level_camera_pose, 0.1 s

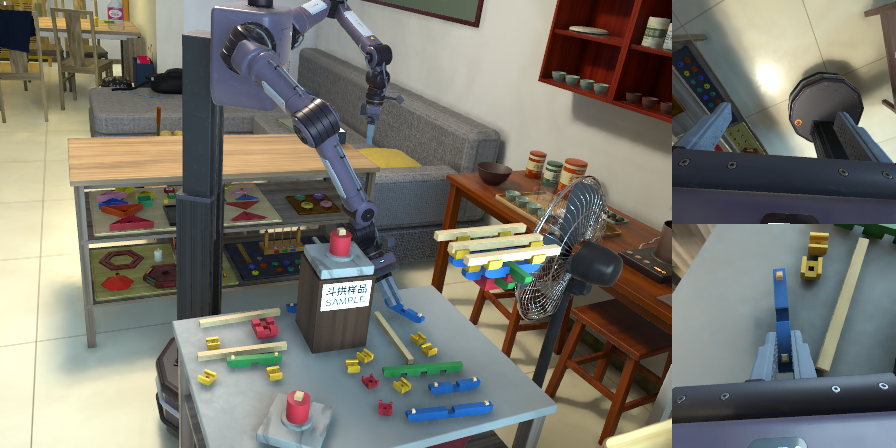R 238 808 1342, 51 70 -50, -70 0 -71, 14. L 180 565 2048, 0 100 0, -12 0 -99, 110. Base. Camera 854, 4 41 91, 99 -10 0
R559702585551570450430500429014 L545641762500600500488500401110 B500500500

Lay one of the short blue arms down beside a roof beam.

R560706586551570450430499428000
